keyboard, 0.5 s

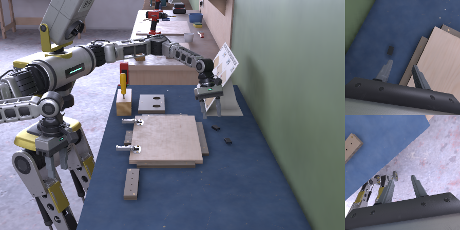R -335 641 1067, 0 100 -1, -42 -1 -91, 45. L 173 686 1589, 16 92 -37, -96 6 -27, 52. Base. Camera 1647, 0 40 92, 100 -1 0

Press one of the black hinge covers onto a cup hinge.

L> d70 f49 s33 k1 e5 l2
